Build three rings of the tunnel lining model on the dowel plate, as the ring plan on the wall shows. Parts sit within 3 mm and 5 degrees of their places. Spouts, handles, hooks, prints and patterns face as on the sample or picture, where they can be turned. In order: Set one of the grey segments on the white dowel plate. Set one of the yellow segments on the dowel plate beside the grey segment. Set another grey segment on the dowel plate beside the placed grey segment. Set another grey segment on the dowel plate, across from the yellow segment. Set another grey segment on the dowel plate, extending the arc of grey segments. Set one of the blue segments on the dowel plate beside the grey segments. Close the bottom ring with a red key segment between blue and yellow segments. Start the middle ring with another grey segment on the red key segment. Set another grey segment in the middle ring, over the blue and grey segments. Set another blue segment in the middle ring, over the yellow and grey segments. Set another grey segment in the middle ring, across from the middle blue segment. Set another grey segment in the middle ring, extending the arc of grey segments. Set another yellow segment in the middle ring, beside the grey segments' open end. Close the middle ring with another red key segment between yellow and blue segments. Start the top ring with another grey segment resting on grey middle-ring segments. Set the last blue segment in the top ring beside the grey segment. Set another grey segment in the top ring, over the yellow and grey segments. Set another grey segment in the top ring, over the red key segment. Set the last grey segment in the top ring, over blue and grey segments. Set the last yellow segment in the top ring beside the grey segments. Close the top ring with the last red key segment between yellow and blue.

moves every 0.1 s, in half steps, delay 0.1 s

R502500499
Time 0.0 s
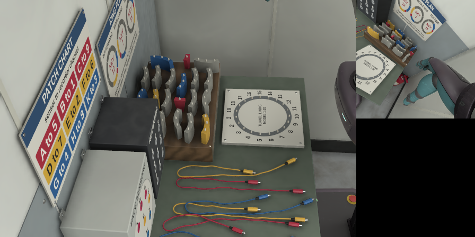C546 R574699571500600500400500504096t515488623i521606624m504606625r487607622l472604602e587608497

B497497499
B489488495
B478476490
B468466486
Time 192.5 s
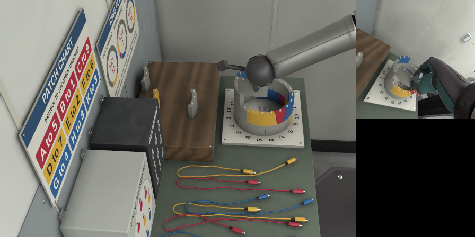C546 R544728500502598521530480593004t515533624i516560625m507545563r490543556l478541551e615639455

R513528504498516501500
R506524504
R504516503
hold
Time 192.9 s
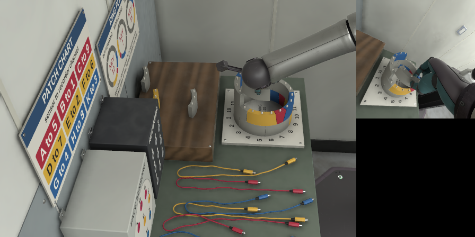C546 R546732501503598520539481590004t515533624i516560625m507545563r490543556l478541551e612641454

R503502501
hold
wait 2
R503494501497498504500
R505494502496496506500
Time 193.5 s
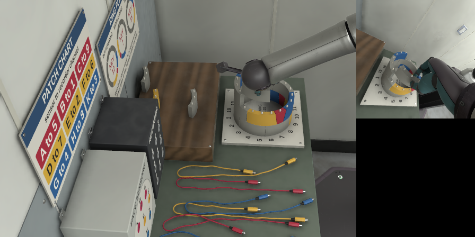C546 R546733501503598520539481590004t515533624i516560625m507545563r490543556l478541551e611642454

R506508504495494507500
R504528504495496507500
R498548505496496506500
R496558506
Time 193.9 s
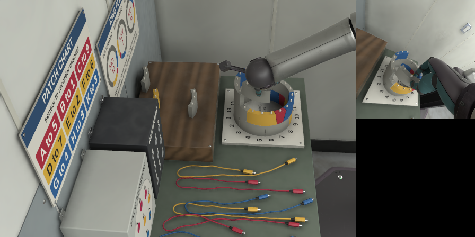C546 R547734501499599517537484591004t515533624i516560625m507545563r490543556l478541551e613641455

R496556504
R499548503
R501536502
R501530502
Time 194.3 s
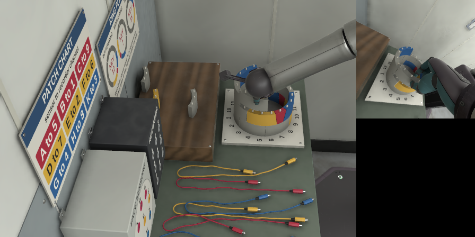C546 R546744501498599517537485592004t515533624i516560625m507545563r490543556l478541551e609645452

R503524501
R503520501
R503514501
hold
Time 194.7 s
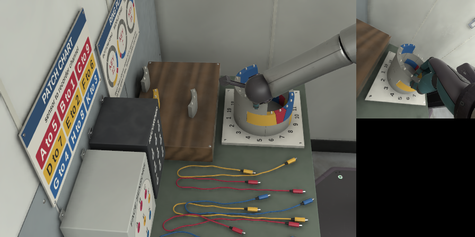C546 R545748501497599517537485592003t516534624i516560625m507545563r490543556l478541551e608647451

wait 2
R503506501t501505499i501494499
R503502501t500499500i500499500
R503500501t500497500i500502500
R504496503t500495500i500503499
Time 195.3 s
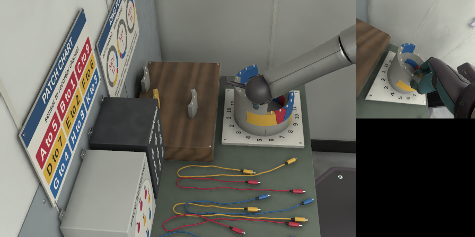C546 R545748501497599517537486592003t516535624i515562626m507545563r490543556l478541551e607648451

R504486503t500494500i500505499m500500502r500499502l500499502
R502474504m500497504r500496504l500499504
R491458509499494498500t499497500m500499507r500499505l500499503
R479450515499486498500m499500506r500499503l501499505
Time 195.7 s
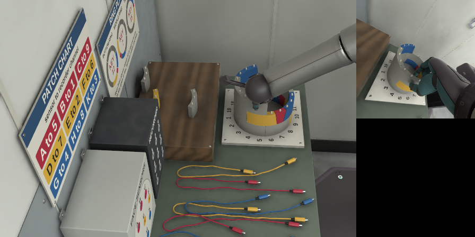C546 R546747501497599517537486592011t516528624i515566625m507544565r490542558l478541553e608647451

R458454528498474496500m499501506r500501504
R443466538497464495500m500500505l501499504
R432476543497458495500t500499500m500500502r500500503l500500502
R429482545499456494500m500500502r500500502
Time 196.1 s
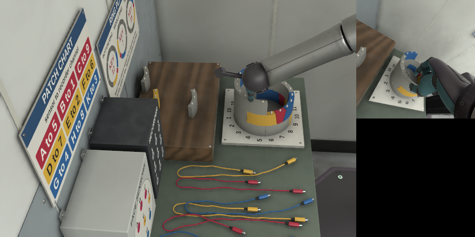C546 R540740505498599515525486596013t515527624i515568625m506543572r490541563l479539558e608643455

R429484545499454494500
R427486546499454494500r500499501
R427488546499454494500r500499501
R427488546500454496500
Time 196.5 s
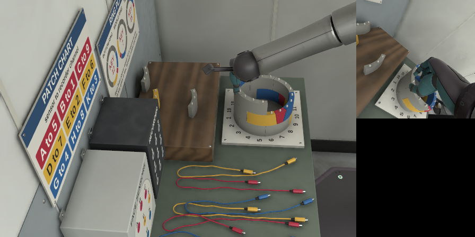C546 R528737512498599514500486599014t515527624i515568625m506543574r490541565l478539559e604642460

R429490545502454495500r500500501
R429492545502454495500
R429494545502454495500
R428496548502454495500
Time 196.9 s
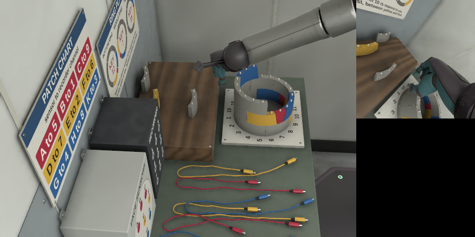C546 R515736519499599513473487595014t515527624i515568625m506543574r490540566l478539559e599642466

R427498546502452495500
R428500548503452496500
R429502545503454496500
R429502545503454496500
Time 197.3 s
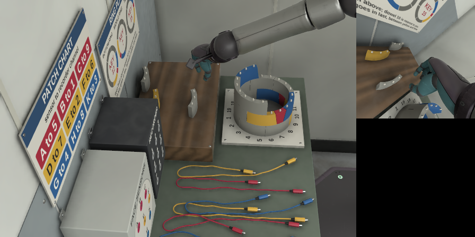C546 R503736526499599514448487585014t515527624i515568625m506543574r490540566l478539559e593642474

R429504545504454496500
R427504546504454496500
R427508546505454497500
R429508545505454497500
